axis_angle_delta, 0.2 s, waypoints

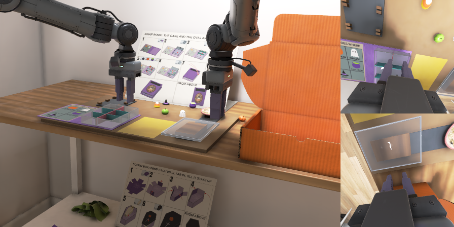R 183 -261 87, 0 0 -100, 100 0 0, 28. L 243 76 74, 0 0 -100, 0 -100 0, 28. Base. Camera -810 -559 376, 88 39 -28, 42 -91 3

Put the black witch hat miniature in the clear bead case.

right position: 0.0 0.0 0.0
left position: 10.5 -2.6 0.3; rotation: 0.15 -0.05 -0.99 0.4
base: 0.0 0.0 0.0
